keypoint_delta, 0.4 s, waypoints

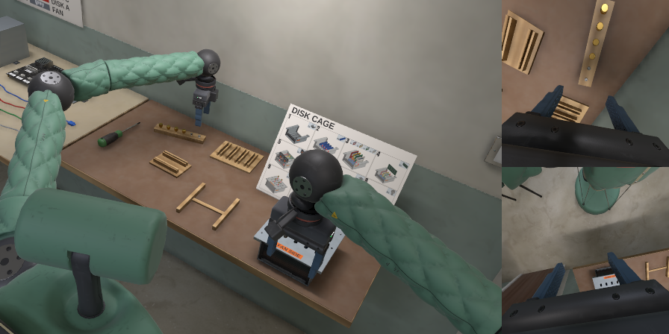R 170 692 613, 0 100 0, -86 0 52, 80. L -52 927 1449, 0 100 0, 24 0 97, 80. Base. Camera 1034, 8 61 79, 99 -13 0

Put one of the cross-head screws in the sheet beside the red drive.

R502500499499501500499501500 L499552500501500500500501501 B500500500
